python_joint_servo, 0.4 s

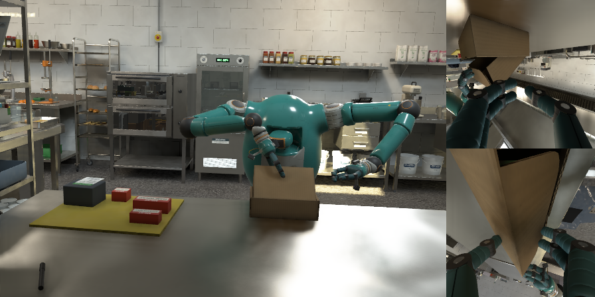R joints 83 53 -54 110 -100 66 66, 503 -15 138, 24 51 -83, -96 -3 -29, 61, tips 0 -39 145, 12 41 146, -12 37 146. L joints 96 90 -123 125 -87 -43 68, 485 204 135, 72 -69 -9, 70 71 10, 12, tips 0 15 145, 12 -14 147, -12 -14 146. Torso joints 450. Base. Camera 2137 -79 530, -98 -10 -18, -11 99 3
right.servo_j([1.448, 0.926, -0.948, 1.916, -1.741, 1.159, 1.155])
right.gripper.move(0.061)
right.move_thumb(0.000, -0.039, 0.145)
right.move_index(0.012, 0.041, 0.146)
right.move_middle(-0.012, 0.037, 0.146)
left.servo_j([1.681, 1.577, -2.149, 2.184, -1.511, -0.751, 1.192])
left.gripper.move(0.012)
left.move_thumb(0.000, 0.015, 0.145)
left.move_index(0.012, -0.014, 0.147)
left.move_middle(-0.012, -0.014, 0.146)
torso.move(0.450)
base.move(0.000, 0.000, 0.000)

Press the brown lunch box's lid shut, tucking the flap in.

right.servo_j([1.438, 0.932, -0.953, 1.937, -1.788, 1.142, 1.164])
right.gripper.move(0.043)
right.move_thumb(0.000, -0.034, 0.145)
right.move_index(0.012, 0.034, 0.146)
right.move_middle(-0.012, 0.034, 0.146)
left.servo_j([1.681, 1.576, -2.149, 2.184, -1.509, -0.752, 1.191])
left.move_thumb(0.000, 0.014, 0.146)
left.move_middle(-0.012, -0.013, 0.146)
